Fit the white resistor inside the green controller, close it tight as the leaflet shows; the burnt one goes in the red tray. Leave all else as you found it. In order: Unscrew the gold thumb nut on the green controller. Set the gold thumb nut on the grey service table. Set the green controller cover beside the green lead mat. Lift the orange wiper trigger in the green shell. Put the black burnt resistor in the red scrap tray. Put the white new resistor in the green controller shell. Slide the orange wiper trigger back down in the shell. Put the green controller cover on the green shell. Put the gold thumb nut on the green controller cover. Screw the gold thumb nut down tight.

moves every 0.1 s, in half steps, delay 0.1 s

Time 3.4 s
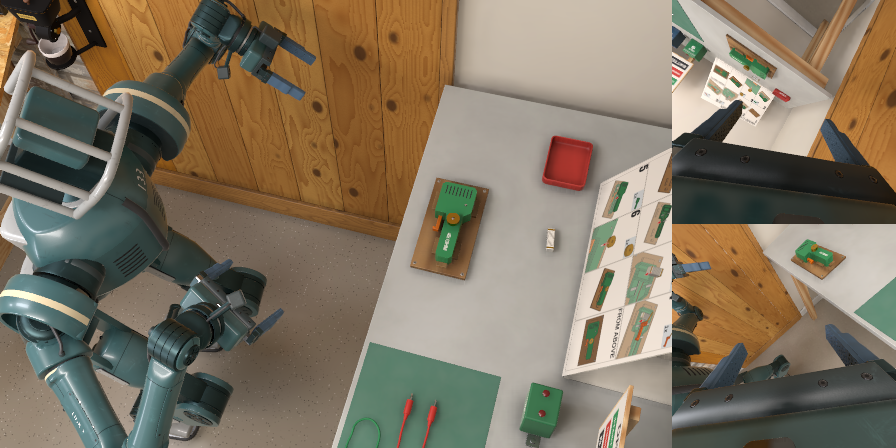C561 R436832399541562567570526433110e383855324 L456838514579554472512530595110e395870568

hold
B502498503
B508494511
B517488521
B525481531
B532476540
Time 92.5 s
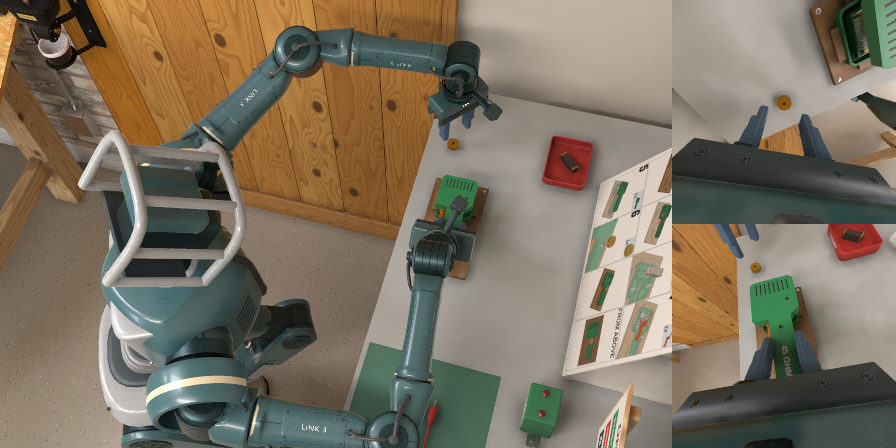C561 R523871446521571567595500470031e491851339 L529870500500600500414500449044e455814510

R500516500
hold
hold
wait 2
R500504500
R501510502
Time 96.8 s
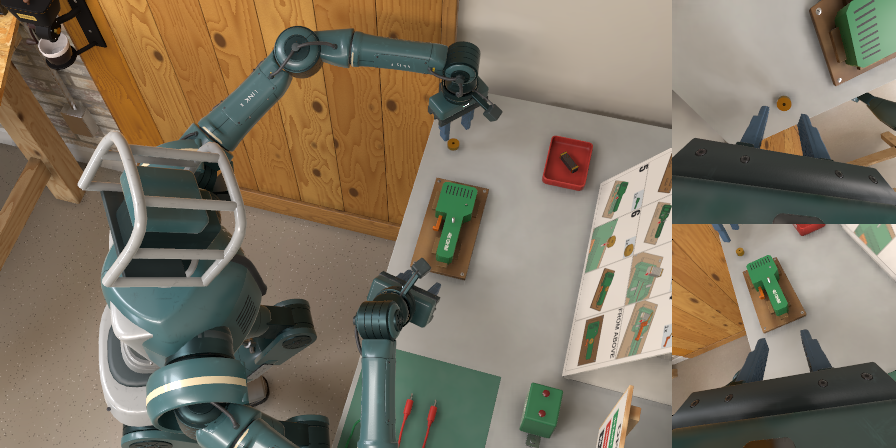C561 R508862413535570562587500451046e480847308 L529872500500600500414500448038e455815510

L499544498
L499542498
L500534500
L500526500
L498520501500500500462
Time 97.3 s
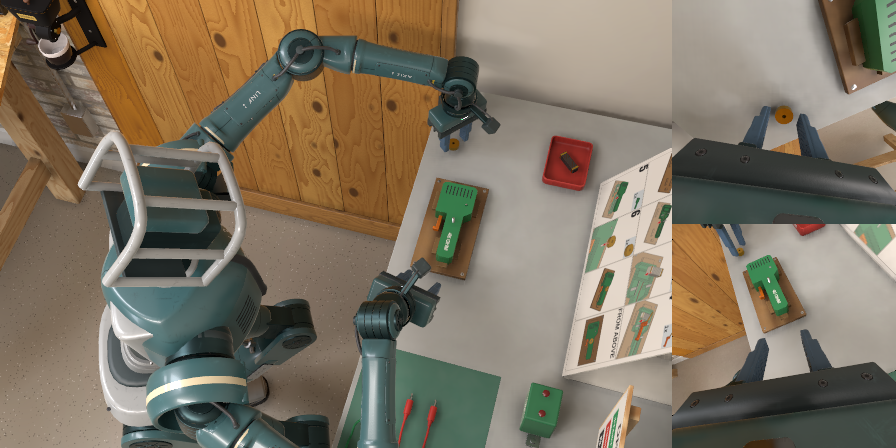C561 R508862413535570562587500451046e480847308 L529882500500600500414500449038e455819512

L498512501
L500504500
hold
hold
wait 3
L500488500
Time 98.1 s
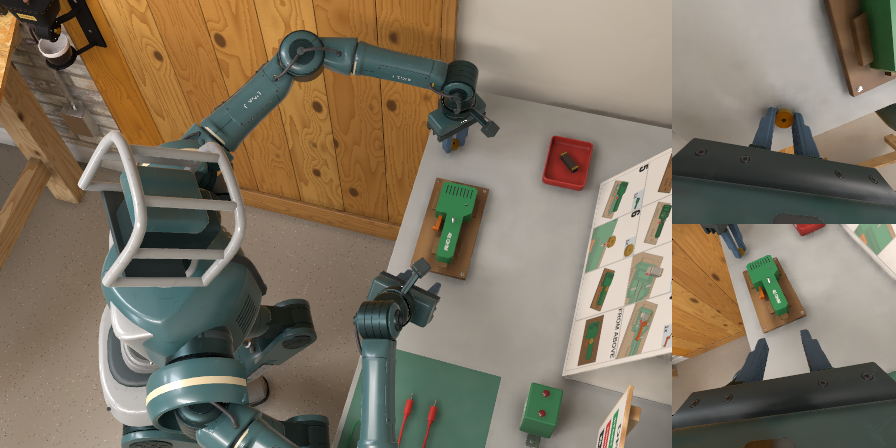C561 R508862413535570562587500451046e480847308 L529884500500600500414500449024e455820512

L500472500
L502450499
L501434494
L499434476
L497446450
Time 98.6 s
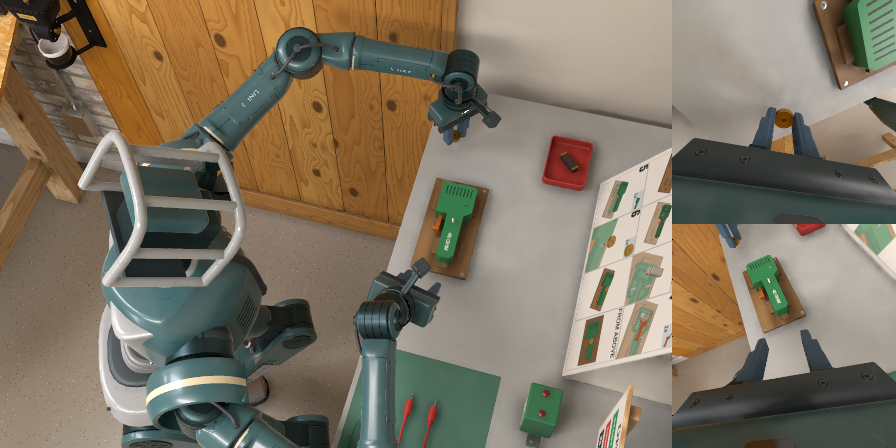C561 R508862413535570562587500451046e480847308 L529872499500600500414500448024e455814510

L496466425
L495484411
L495494404
L495496404e515480464
L494498406
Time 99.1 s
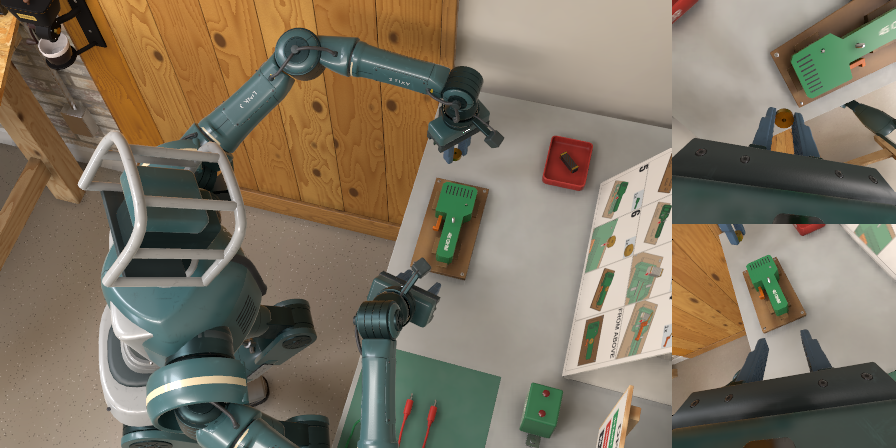C561 R508862413535570562587500451046e480847308 L527865477500600500414500449024e457809502

L494500406500500500500
L494504409
L494504419
L495502441
L498502464
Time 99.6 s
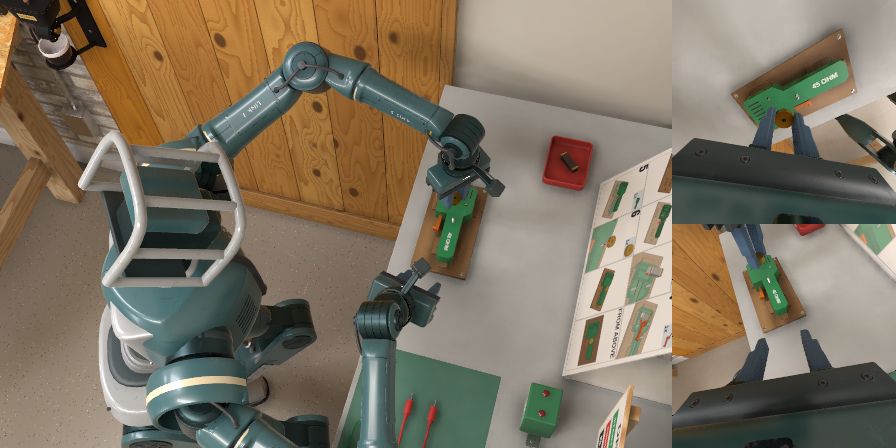C561 R508862413535570562587500451046e480847308 L525866453500600500414500449024e462807492

hold
L499500496
hold
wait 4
L501500502
hold
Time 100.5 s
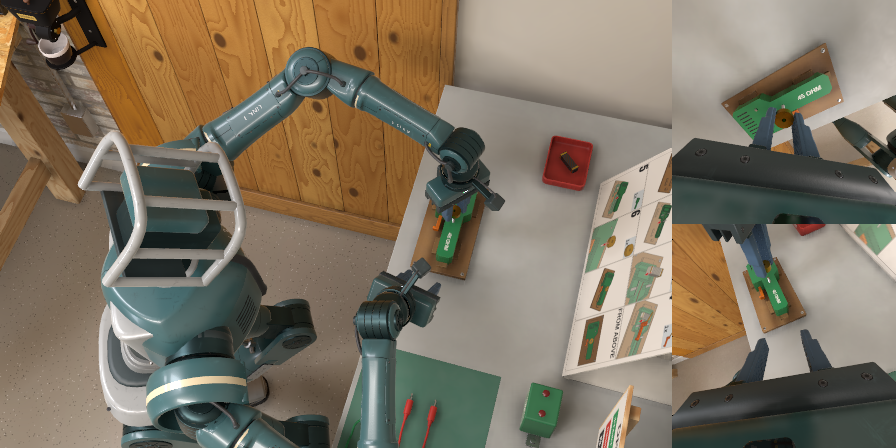C561 R508862413535570562587500451046e480847308 L525866450500600500414500449024e462807491

hold
hold
L501510502
L501520502
L501524502
L500520500
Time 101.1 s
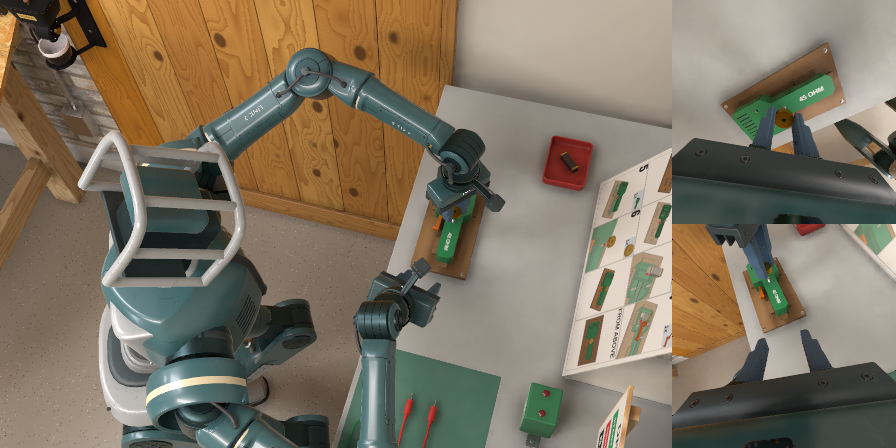C561 R508862413535570562587500451046e480847308 L525869450500600500414500449024e463808491

L500514500
L500510500
hold
R500500500
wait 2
L500498500
L500488500
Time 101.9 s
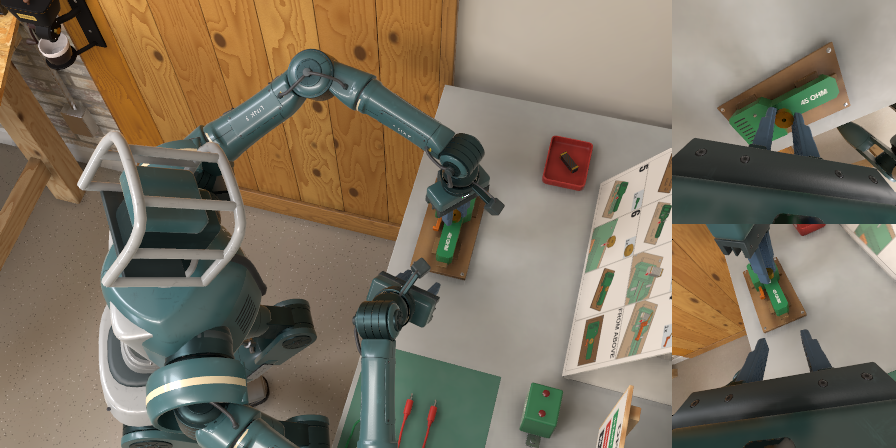C561 R507862413535570562587500451046e480847308 L525871450500600500414500449024e463809491

L500478500
L500476500
hold
L500494500
L500498500
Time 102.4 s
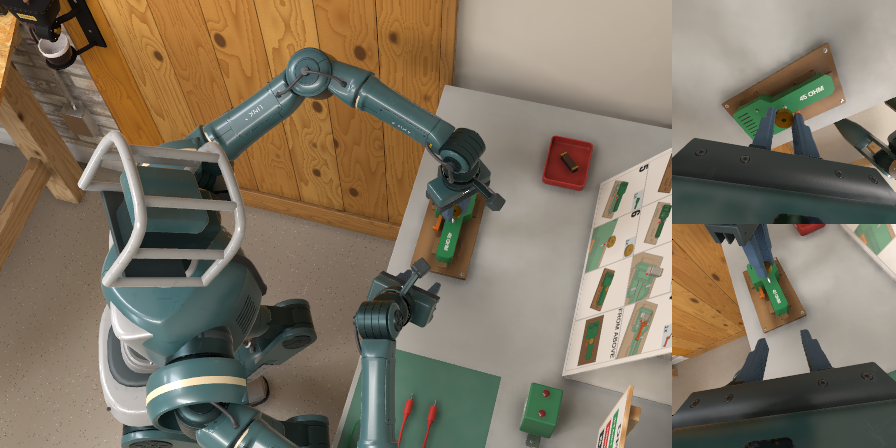C561 R508862413535570562587500451046e480847308 L525867450500600500414500449024e463807491

hold
hold
L499510498
L499518498
L500520500
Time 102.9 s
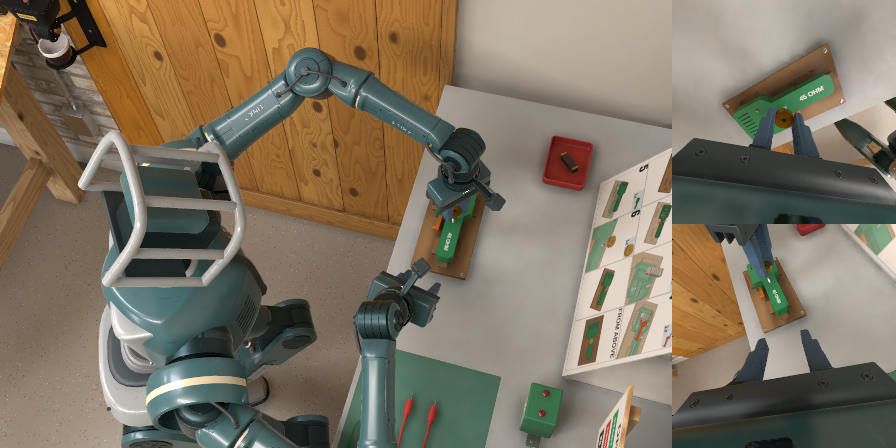C561 R508862413535570562587500451046e480847308 L525868450500600500414500449024e463808491

L500516500
L499512498
L500508500
L500506500
hold
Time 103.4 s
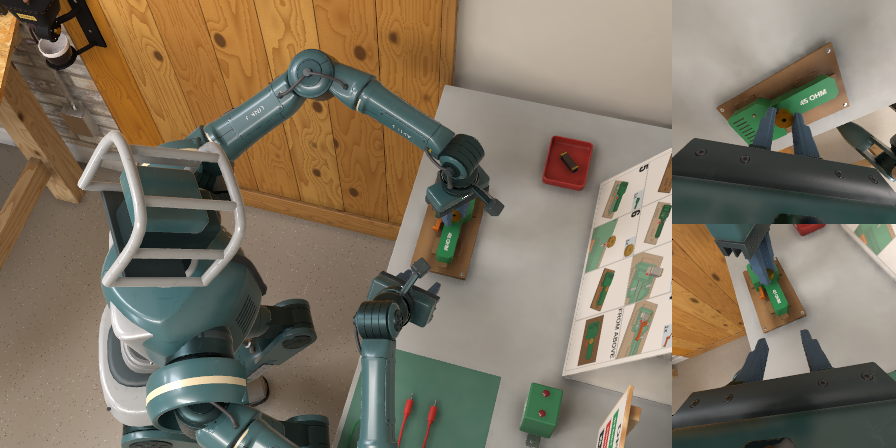C561 R508861413535570562587500451046e480847308 L525871450500600500414500449024e463809491

hold
L500490500
L500480500
L500474500
L500478500
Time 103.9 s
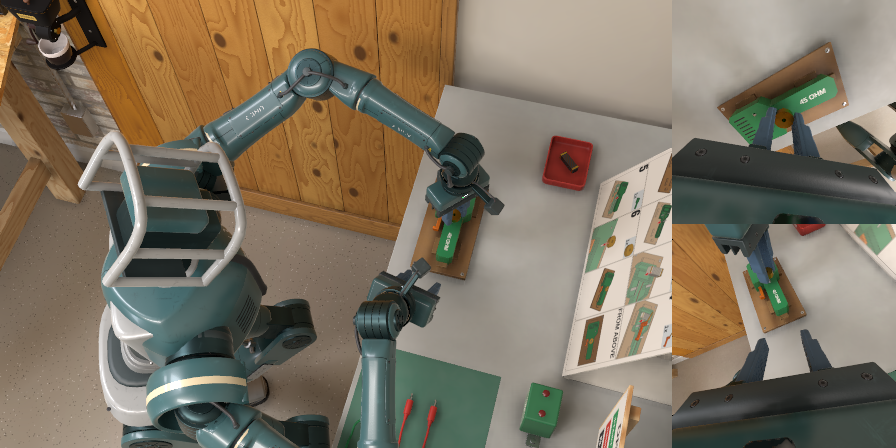C561 R508862413535570562587500451046e480847308 L525869450500600500414500449024e463808491

L502486499
hold
hold
hold
hold
L498510501
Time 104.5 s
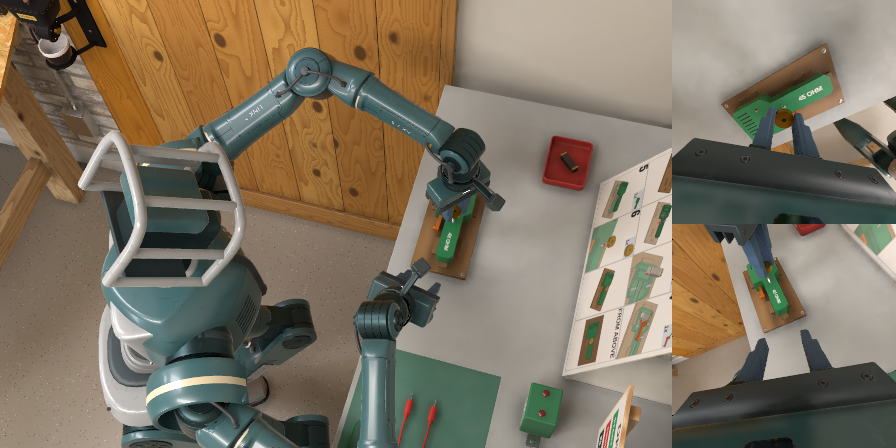C561 R508862413535570562587500451046e480847308 L525867450500600500414500449024e463807491

L498518501
L501520502
L500518500
L500514500
L500510500
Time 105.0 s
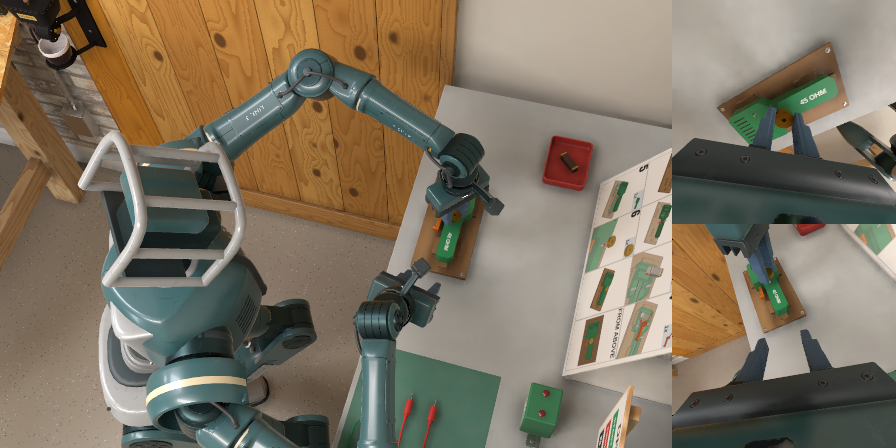C561 R508862413535570562587500451046e480847308 L525871450500600500414500449024e463809492

hold
hold
hold
L500502500
L500506500
L500508500
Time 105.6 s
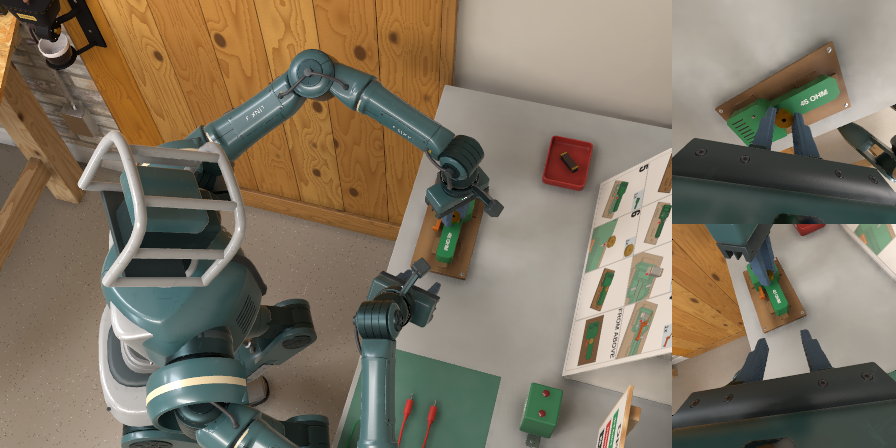C561 R508862413535570562587500451046e480847308 L525872450500600500414500449024e463809492

L500506500500508500500
L500502500500544500500
L501502502497584500500
L501502502497602500500
L500502500497604500500
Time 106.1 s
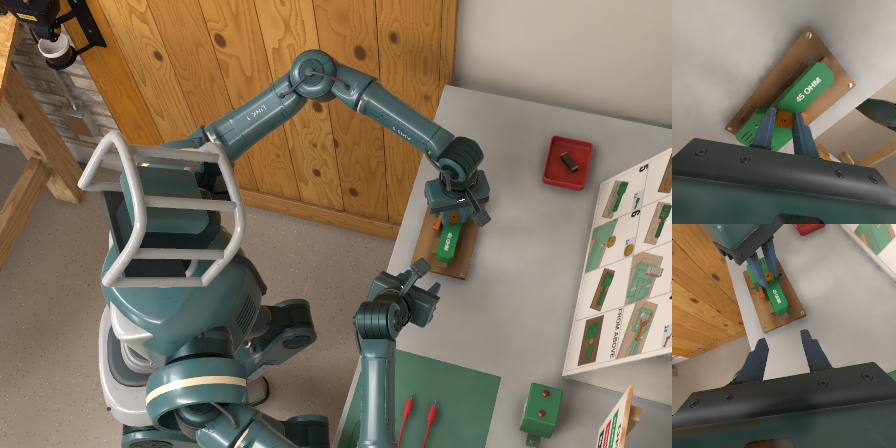C561 R508861413535570562587500451046e480847308 L525873450500600500400500498024e464812493

L500502500498606501500e504510502
L500502500498608501500
L501502502497608500500
L501502502496606501500
L501502502498604501500
